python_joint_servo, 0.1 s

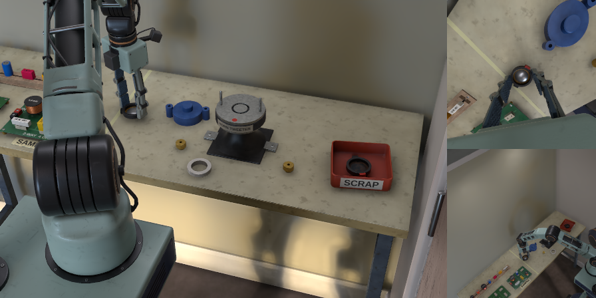R joints -25 58 -9 74 10 49 40, 603 209 30, 1 0 -100, -44 -90 -1, 53. Torso joints 377. Base. Camera -527 -402 944, 72 24 -64, 30 -95 -2
arm.servo_j([-0.441, 1.011, -0.154, 1.288, 0.176, 0.847, 0.695])
arm.gripper.move(0.053)
torso.move(0.377)
base.move(0.000, 0.000, 0.000)

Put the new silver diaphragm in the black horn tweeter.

arm.servo_j([-0.446, 0.989, -0.162, 1.280, 0.176, 0.886, 0.714])
arm.gripper.move(0.047)
